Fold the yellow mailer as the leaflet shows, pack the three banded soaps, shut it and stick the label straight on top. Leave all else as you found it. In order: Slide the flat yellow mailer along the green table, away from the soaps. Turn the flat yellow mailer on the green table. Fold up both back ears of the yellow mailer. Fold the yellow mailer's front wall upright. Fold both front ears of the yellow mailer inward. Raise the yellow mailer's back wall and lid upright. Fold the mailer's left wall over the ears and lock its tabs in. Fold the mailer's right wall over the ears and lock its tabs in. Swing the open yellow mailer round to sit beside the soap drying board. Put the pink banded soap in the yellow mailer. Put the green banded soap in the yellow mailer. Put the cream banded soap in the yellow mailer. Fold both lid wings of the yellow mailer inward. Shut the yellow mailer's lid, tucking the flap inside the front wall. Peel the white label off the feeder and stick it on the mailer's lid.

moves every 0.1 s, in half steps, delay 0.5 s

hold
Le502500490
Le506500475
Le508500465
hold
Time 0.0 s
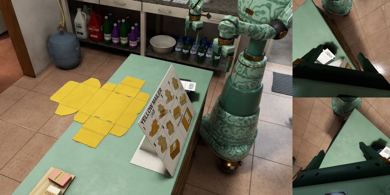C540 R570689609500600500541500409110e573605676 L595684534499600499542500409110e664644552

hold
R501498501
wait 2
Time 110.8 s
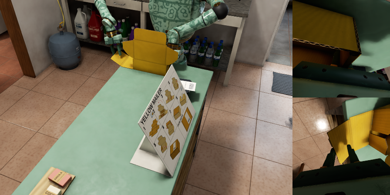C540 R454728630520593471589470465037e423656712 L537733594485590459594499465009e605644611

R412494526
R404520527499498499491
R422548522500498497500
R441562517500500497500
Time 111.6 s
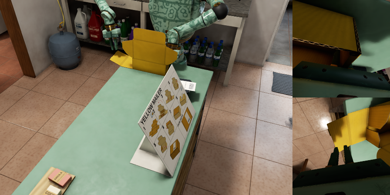C540 R447719631515595472591475465018e422652715 L536733595485590459594500465009e605644611

hold
hold
R503528497
R507552493499498499500
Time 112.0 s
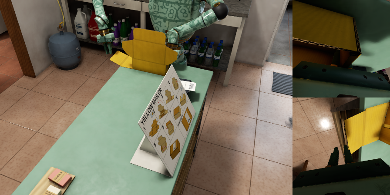C540 R439728634516595472590474466018e421656718 L536733595485590459594500465009e605644611

R516544493499498496500
R521516494496500493500
R530494491493500487500
R537486487493500481500
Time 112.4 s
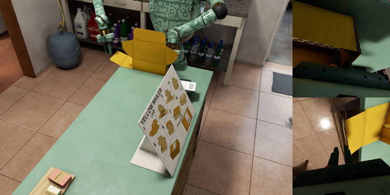C540 R439728634516595472590474465018e421655718 L536733595485590459594500465009e605644612

R551490482494500479500
R563500479494500479500
R564508478493498484500
R566512479496498487510
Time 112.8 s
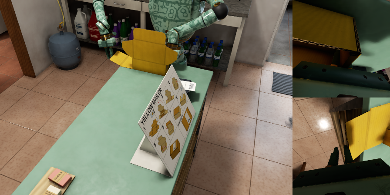C540 R442736632519594471590471466018e423659715 L536733594485590459594500465009e605644612

R559504483498498489500
R543488484498498489518 L492502500499500501500
R534454487493500481500
R551450485489500474509
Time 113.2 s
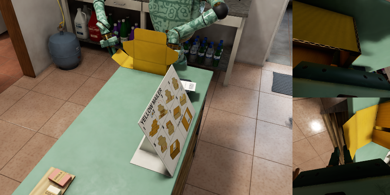C540 R449733629531589466585458467014e423661716 L538733594485590459594499465009e606644612

R564454478489500474500e503502492
R574460474492498477500e506502480
R580462471495498483500e509500469
R581466473496500487500
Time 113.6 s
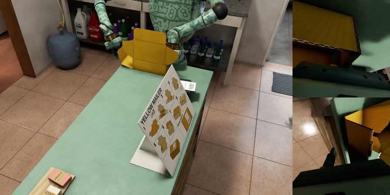C540 R459731626540584463580449469041e424662713 L537733594485590459594500465009e606644611

R573476475
R560488479499500501500
R537498487502500514500
R516506493506502527500
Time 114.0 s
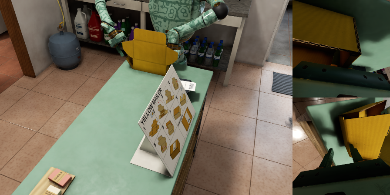C540 R470721621554573458570434474051e424663712 L537733594485590459594500465009e605644612

R506508497506504536500
R503508497507504537500
R500510497506504538500
R499512496506504538497e524464455
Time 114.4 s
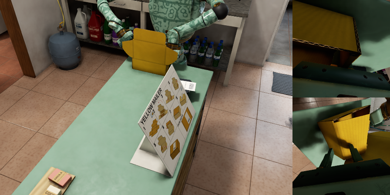C540 R485716616557570456567430475050e427662705 L537733594484590459594500465009e605644611

R496514496505504537500e528466454
R496514496505504537494e533472453
R494514497503502538500
R492516497503502538494
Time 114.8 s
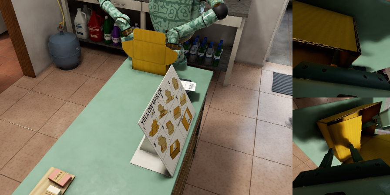C540 R488717615539582459579447470050e429655697 L537733594485590459594500465009e605644611

R492518497503502538500
R492518497503502535490
R487522501498502524484
R487528504491500511490
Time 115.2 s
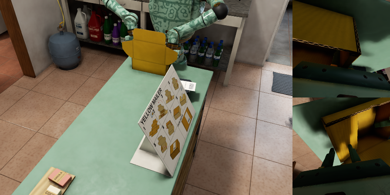C540 R488720614515591461590471467042e435649688 L537733594485590459594500465009e605644611

R490530507493498504493
R490534507
R490548507
R489558505
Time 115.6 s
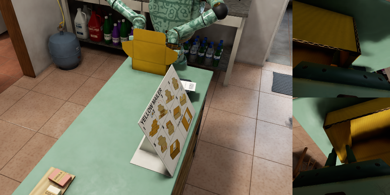C540 R486723613490592463594496465027e443645679 L537733594485590459594500465009e605644611

R489564505506502500493
R489568505
R491552505
hold
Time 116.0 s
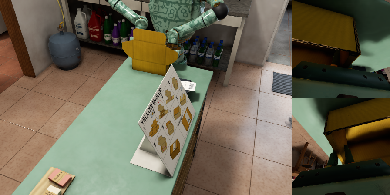C540 R485725613485589457594499466021e443647679 L537733595485590459594500466009e605644611

hold
hold
hold
hold
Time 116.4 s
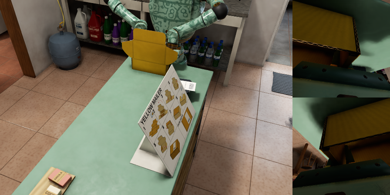C540 R485732613486589457594498465021e443652679 L537733595485590459594500466009e605644611

R493524504503500503490
R493526504
hold
hold
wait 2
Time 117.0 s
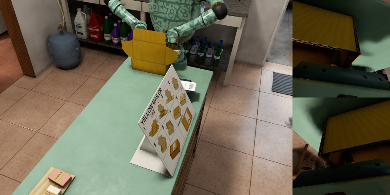C540 R485733613486590458594499465020e443653679 L537733595485590459594500466009e605644611

R493526504503500503504
hold
hold
hold
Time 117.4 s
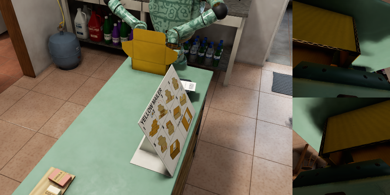C540 R485733613486590458594499465019e443653679 L537733595485590459594500466009e605644611

hold
hold
R493526504503500503490
hold
R493528504
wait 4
R494528503501500501505
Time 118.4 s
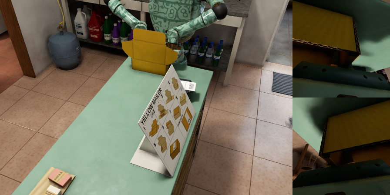C540 R485733614486590458594499465018e443653679 L537733595485590459594500466009e605644611

hold
hold
hold
R494514503
R494502503501500501490
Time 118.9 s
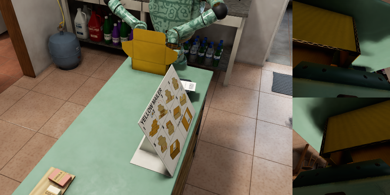C540 R484733614485590459594499465017e443653679 L537733595485590459594500466009e605644611

R494500503
R496500501
R500502500500500503495
R501502499499500501495
hold
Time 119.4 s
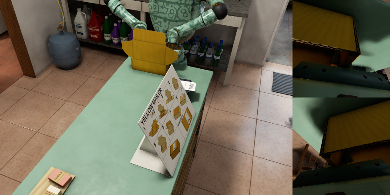C540 R484733614486590459594499465017e443653679 L536733595485590459594500466009e605644611

hold
R500516500
R501530501
R501532501
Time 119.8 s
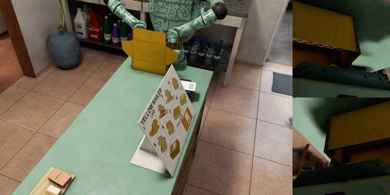C540 R484733614485590460594500465009e443652679 L536733595485590459594500465009e605644611

hold
R501530501
hold
hold
R501530501499500499510
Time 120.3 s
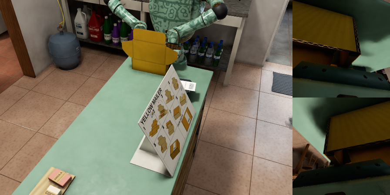C540 R484733614484590460594500465010e443653679 L537733595485590459594500466009e605644611

R501530501499500499503
hold
hold
hold
hold
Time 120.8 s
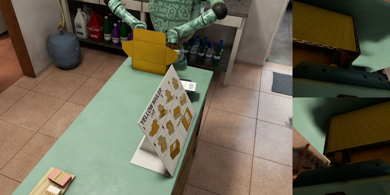C540 R484733614484590460594501465009e443653679 L537733595485590459594500466009e605644611

R500510500e504500496
R503498500e503494497
R504496499
R503498500494500503487
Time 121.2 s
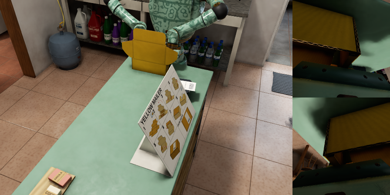C540 R484734614486591461594499465012e443653679 L537733595485590459594500466009e605644611

R503500500
hold
hold
hold
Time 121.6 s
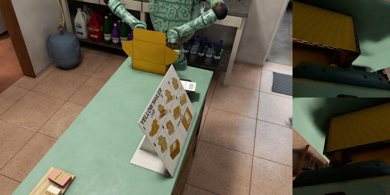C540 R484733614486591461594500465013e444652678 L537733595485590459594500465009e605644611

hold
B500498502
B501491509
B502481519
B502470528
B503461537
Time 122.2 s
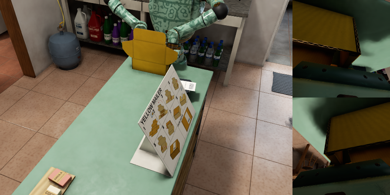C540 R484733614484590460594501465009e444651678 L537733595485590459594500465009e605644611

B504454545
B506447551
B506442556
B507439559
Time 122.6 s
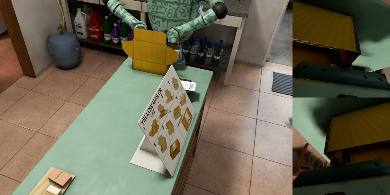C540 R484733613486590460595501468009e441652676 L537733595486590458595500468009e605644614

B507438560
B507440559
B506442556
B505447551
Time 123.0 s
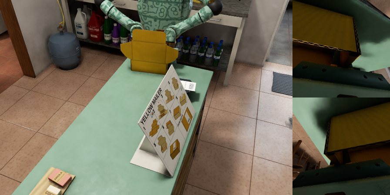C540 R480733609491590458598501481009e430652667 L535733599492590457598500482009e600644626

B505453545
B504461538
B503470529
B501480519
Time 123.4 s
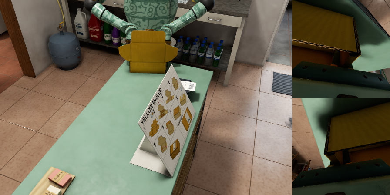C540 R476733604499590457600500498009e418652652 L533733603500590456600500499009e592644641

B500490510
B500494506
B501489510
B501479518
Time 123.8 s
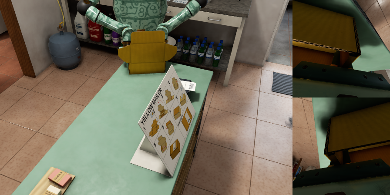C540 R474733599504590458599500511009e410652638 L530733605505590456599500512009e584644651

B502470527
B503462535
B503454543
B504448548
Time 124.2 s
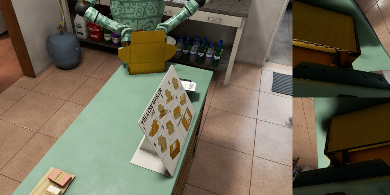C540 R474733598505590457599501514009e408652634 L530733606506590457599500515009e581644654

R500500500499498499500 B505442553
B505439555
B505438557
B506438557
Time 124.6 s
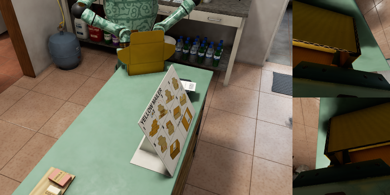C540 R472733595509590458597500523009e403652627 L527733608510590457597500523009e575644659

B506439556
B505443553
B504447549
B503453543
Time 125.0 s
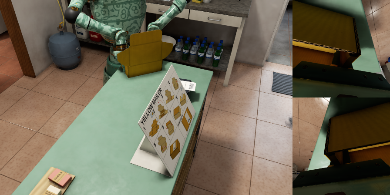C540 R470733589516590460593500538009e397652610 L522733610517590460592500538009e562644668

B503461536
B502469528
B501478519
B501488511
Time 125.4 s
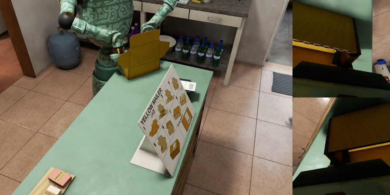C540 R469733582522590463585500552009e394652592 L516733612523590463585500553009e547644676

B501494505
B500491507
B501483513
B502473521
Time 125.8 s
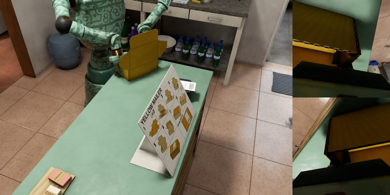C540 R468733578526590466580500560009e393652579 L513733612527590465579500561009e536644680

B503464527
B504456534
B505450539
B506444543
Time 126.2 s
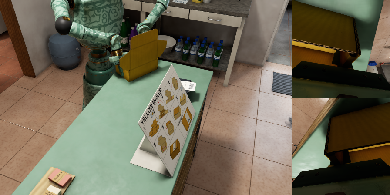C540 R468733577526590466578501562009e392652575 L512733613527590466578500563009e533644680

B506440546
B506437549
B507436549
B507436548
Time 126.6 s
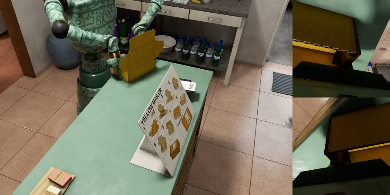C540 R467733572529590469572501569009e391652565 L507733611530590468572500569009e523644680

B506439546
B505443543
B505448540
B504455535
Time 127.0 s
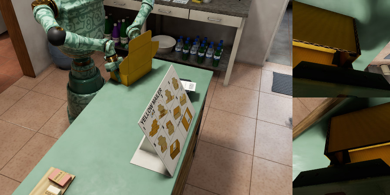C540 R465733563533590473562500578009e392652546 L500733607535590473562500579009e507644678

B503462529
B503471522
B502480515
B501490507
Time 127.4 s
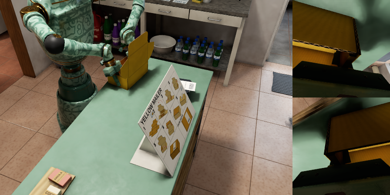C540 R464733553537590478551500586009e394652527 L493733602538590478551500586009e490644673

B500495502
B500493500
B501486501
B502479501
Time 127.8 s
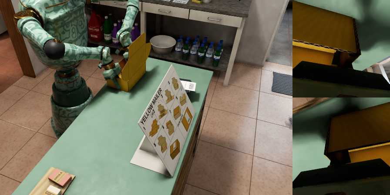C540 R465733548538590481545500590009e397652515 L490733598540590481544500590009e480644669

B502471502
B502465502
B502459503
B503453503
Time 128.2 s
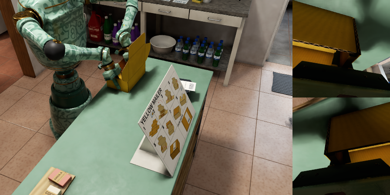C540 R464733546538590481544501590009e397652512 L489733597540590481543500590009e478644667

B504448504
B504444504
B504440504
B504437504
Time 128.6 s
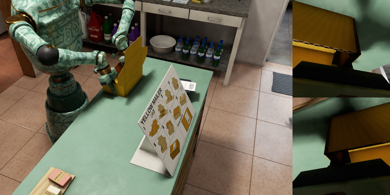C540 R460733535539590481543501590009e393652501 L484733585540590481543500590009e473644657

B504434505
B504433505
B505433504
B505433504
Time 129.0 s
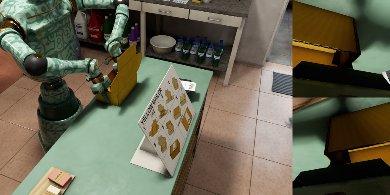C540 R452733515539590481542501591009e386652482 L475733566540590482542500591009e465644638

B504434505
B504436505
B504438504
B504441504
